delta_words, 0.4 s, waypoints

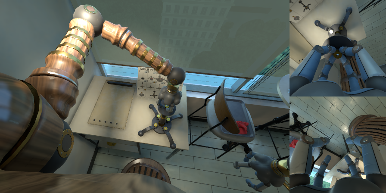R 554 776 30, 0 100 0, -95 0 31, 80, tips 0 -50 179, 50 0 179, 0 50 179, -50 0 179. L 142 701 385, 0 100 0, 99 0 11, 22, tips 0 21 179, 21 -1 179, -1 -21 178, -21 0 178. Base. Camera 1905, 0 84 55, 100 0 0

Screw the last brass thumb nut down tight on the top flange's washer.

R right 0 tipaway 0 close 1i500500500m500500500r500500500 L left 1 up 2 cw 8 close 1t500501500i501500500m500499499r499500500 B500500500
